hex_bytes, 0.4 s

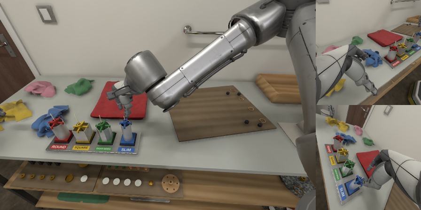R -124 355 394, -9 100 1, -58 -6 81, 18, tips 15 27 134, 16 75 136, 7 47 80, -11 44 71. L -622 389 354, 48 87 -14, -30 0 -96, 104, tips 9 10 133, 25 -112 135, 7 -113 135, -11 -113 131. Base. Head -15 40. Camera 536, 0 64 77, 100 0 0

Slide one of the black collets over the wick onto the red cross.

80080C7DF800800800D217FC7F38008028118018008008008008008007FD7FC801800800800000800800800800800800800800800800800800800800800800800
